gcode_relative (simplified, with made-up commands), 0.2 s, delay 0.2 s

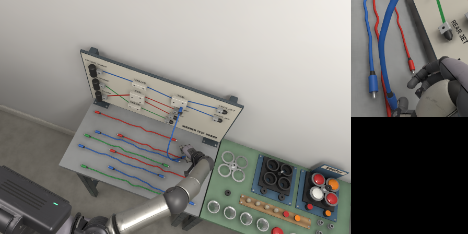R 503 -436 41, 4 10 -99, 80 59 9, 9, tips 15 24 91, 15 55 91, 5 36 62, -8 34 55. Base. Camera 4 -310 1443, 45 -3 -89, 15 -98 11

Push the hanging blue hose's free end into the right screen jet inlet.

G91 G1 X-0.2 Y2.0 Z-3.3 A0.0 B0.0 C0.0 S5.7
M100 (thumb) 0.0 1.8 -0.1
M100 (index) 0.6 -0.2 -0.1
M100 (middle) 0.0 -0.9 -0.1
M100 (ring) 0.0 0.0 -0.8
